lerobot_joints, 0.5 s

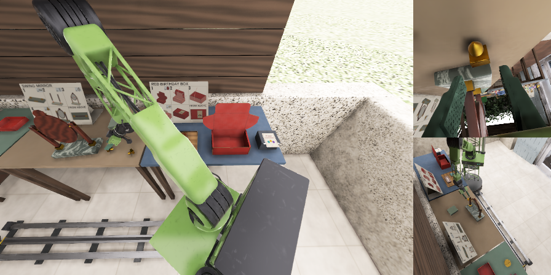R joints 8 47 127 119 47 7, 809 48 49, 51 57 -64, -74 67 0, 46. Torso joints 661. Base. Camera -16 130 758, 36 -53 -76, -83 -56 0
{"j1.pos": 8.1, "j2.pos": 47.0, "j3.pos": 127.0, "j4.pos": 119.5, "j5.pos": 46.7, "j6.pos": 6.8, "grip.pos": 44, "t1.pos": 660.8, "forward.pos": 0.0, "left.pos": 0.0, "turn_left.pos": 0.0}

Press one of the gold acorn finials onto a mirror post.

{"j1.pos": 7.9, "j2.pos": 48.5, "j3.pos": 126.2, "j4.pos": 119.3, "j5.pos": 47.1, "j6.pos": 6.0, "grip.pos": 44, "t1.pos": 660.7, "forward.pos": 0.0, "left.pos": 0.0, "turn_left.pos": 0.0}
